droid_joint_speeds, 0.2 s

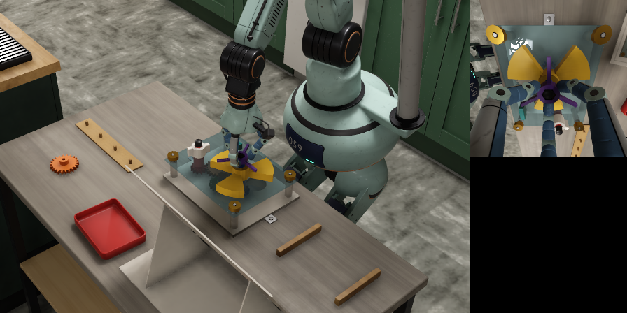R joints -14 4 123 -4 43 47, 340 90 114, -1 0 -100, 87 -50 -1, 29, tips 0 -22 146, 20 11 146, -19 11 146. Torso joints 165. Base. Camera 1171 1030 1115, -51 -59 -63, -77 64 2

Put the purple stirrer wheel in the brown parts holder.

[-0.02, -0.19, -0.14, 0.02, 0.33, 0.00, 0.90, 0.000, 0.000, 0.000, 0.000, 0.000, 0.000, 0.000, 0.000, 0.000, 0.000, 0.000, 0.000, 0.00]
